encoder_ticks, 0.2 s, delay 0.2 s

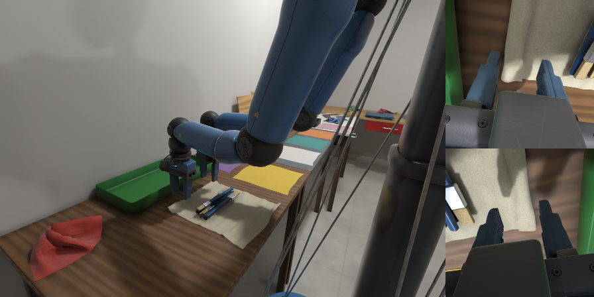R joints -20 13 76 0 -89 -70, 490 -66 52, 0 0 -100, 100 -1 0, 45. L joints -16 11 79 0 -90 -74, 488 99 52, 0 0 -100, -100 0 0, 46. Torso joints 777. Base. Camera -2 626 456, 50 -80 -32, -84 -54 4
1818,2200,2912,2047,1030,1257,45,1866,2174,2947,2047,1024,1206,46,777,0,0,2048

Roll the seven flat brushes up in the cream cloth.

1820,2201,2902,2048,1039,1253,45,1866,2177,2935,2046,1033,1206,43,777,0,0,2048
